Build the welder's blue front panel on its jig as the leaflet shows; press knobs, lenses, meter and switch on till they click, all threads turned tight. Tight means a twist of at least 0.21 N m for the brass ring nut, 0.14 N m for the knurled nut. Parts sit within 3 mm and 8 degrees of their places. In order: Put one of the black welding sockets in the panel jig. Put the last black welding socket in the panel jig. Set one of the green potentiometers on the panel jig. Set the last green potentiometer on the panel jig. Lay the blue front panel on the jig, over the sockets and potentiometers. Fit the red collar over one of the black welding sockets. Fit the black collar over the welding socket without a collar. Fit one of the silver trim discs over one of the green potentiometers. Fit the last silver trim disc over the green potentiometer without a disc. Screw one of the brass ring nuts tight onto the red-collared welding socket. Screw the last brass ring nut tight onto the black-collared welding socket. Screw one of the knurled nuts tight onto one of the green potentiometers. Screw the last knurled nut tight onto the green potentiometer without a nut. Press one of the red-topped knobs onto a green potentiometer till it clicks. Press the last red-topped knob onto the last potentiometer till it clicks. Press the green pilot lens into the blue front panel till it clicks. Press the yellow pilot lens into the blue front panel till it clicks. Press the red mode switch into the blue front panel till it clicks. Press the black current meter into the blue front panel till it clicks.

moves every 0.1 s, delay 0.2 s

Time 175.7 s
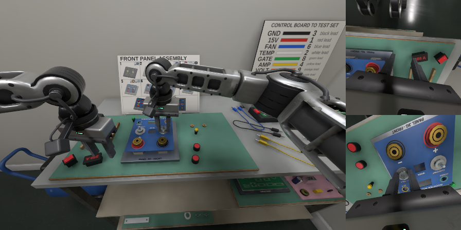C537 R493579333500600500400500507025e562530310 L450578305500600500401500512044e386521273

R500500500500551500500
R500500500500552500500
R500500500500553500500
R500500500500553500500
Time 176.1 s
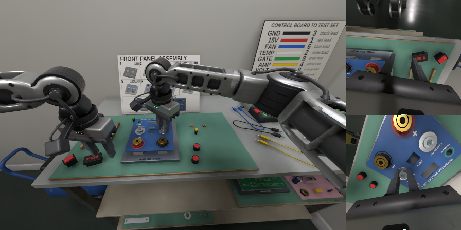C537 R493579333500600500430500572020e562530310 L450578305500600500401500512044e386521273

R500500500500553500500
R500500500500553500500
R500500500500553500500
R500500500500552500500
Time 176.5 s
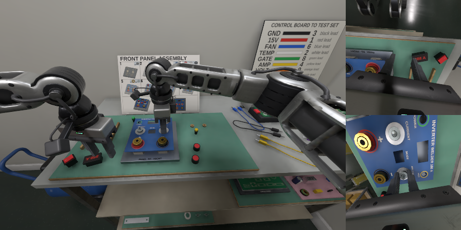C537 R493579333500600500501500600020e562530310 L450578305500600500401500512044e386521273

R500500500500553500500
R500500500500553500500e499494500
R500500500500553500500
R500500500500553500500
